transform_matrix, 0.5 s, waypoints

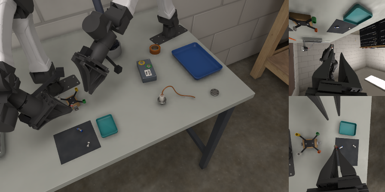R 269 -303 98, 17 45 -88, 97 9 23, 7. L 263 -215 128, 30 -82 -49, 95 21 24, 22. Camera 775 -338 691, -53 35 -78, 58 81 -3
right matrix: -0.180 0.968 0.173 0.269 0.890 0.085 0.447 -0.303 0.418 0.235 -0.878 0.098; gripper: 0.007
left matrix: 0.095 0.948 0.304 0.263 0.535 0.208 -0.819 -0.215 -0.839 0.240 -0.488 0.128; gripper: 0.022

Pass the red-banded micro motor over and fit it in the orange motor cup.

right matrix: -0.175 0.967 0.185 0.252 0.786 0.024 0.618 -0.292 0.593 0.253 -0.764 0.105; gripper: 0.000
left matrix: 0.152 0.947 0.282 0.258 0.513 0.168 -0.842 -0.242 -0.845 0.272 -0.460 0.119
